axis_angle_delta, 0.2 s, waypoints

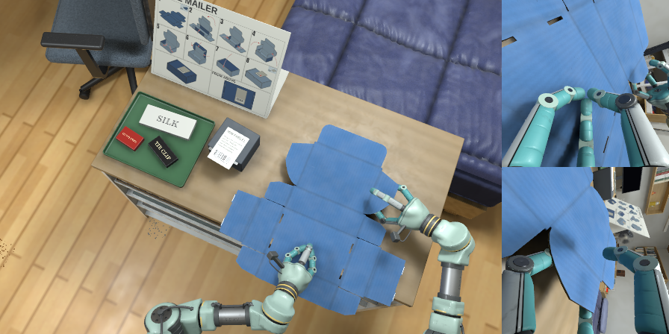R 672 -340 805, 64 69 -34, 64 -25 73, 62, tips 0 -42 147, 32 18 146, -33 19 146. L 525 -132 759, 74 -45 -50, 43 -26 86, 6, tips 0 12 146, 10 -4 146, -10 -4 146. Base. Camera 320 33 2052, 34 -1 -94, -3 -100 0

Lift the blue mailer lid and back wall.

right position: -1.5 0.8 2.4; rotation: -0.61 -0.66 0.43 11.7; gripper: 6.0; thumb: 0.0 0.2 0.0; index: -0.3 -0.2 0.0; middle: 0.3 -0.1 0.0
left position: 0.0 0.0 -0.8; rotation: 0.47 0.88 0.06 0.7; gripper: 1.9; thumb: 0.0 0.0 0.0; index: 0.2 -1.3 0.3; middle: -0.3 -1.2 0.3
base: 0.0 0.0 0.0
